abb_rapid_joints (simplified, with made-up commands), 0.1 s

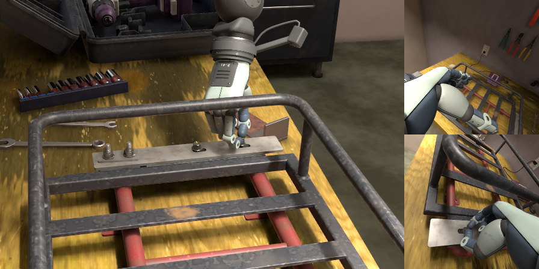R joints 136 14 7 105 -11 -11 -29, 526 -140 977, -17 13 -98, 87 49 -8, 0, tips 14 31 91, 16 46 93, 5 38 53, -8 36 47. L joints 158 49 66 103 57 -16 31, 516 160 1351, 33 -78 -53, -86 -48 17, 81, tips 13 10 103, 18 -89 104, 3 -89 105, -11 -90 102. Torso joints 756. Camera 1046 505 1470, -50 -71 -50, -83 56 2
T_ROB_R: MoveAbsJ [136.5,14.4,7.4,104.6,-11.3,-10.6,-28.9], v10, fine, tool0;
T_ROB_R: g_MoveTo 0.0;
T_ROB_R: Set_thumb [13.8,30.8,90.6];
T_ROB_R: Set_index [15.7,46.2,93.2];
T_ROB_R: Set_middle [5.3,38.1,53.4];
T_ROB_R: Set_ring [-8.5,36.1,46.7];
T_ROB_L: MoveAbsJ [157.9,48.8,65.6,102.7,56.7,-15.6,30.5], v10, fine, tool0;
T_ROB_L: g_MoveTo 80.6;
T_ROB_L: Set_thumb [12.6,10.3,103.3];
T_ROB_L: Set_index [17.8,-89.0,104.3];
T_ROB_L: Set_middle [3.3,-89.5,105.3];
T_ROB_L: Set_ring [-10.6,-90.1,102.1];
Set_torso [755.9];

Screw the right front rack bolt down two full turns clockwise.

T_ROB_R: MoveAbsJ [136.6,14.2,7.6,105.8,-10.1,-8.6,-26.6], v50, fine, tool0;
T_ROB_R: g_MoveTo 0.3;
T_ROB_R: Set_thumb [18.9,53.6,72.6];
T_ROB_R: Set_index [21.5,22.0,70.1];
T_ROB_R: Set_middle [5.3,38.1,53.3];
T_ROB_L: MoveAbsJ [157.8,48.7,65.6,102.6,56.7,-15.6,30.5], v10, fine, tool0;
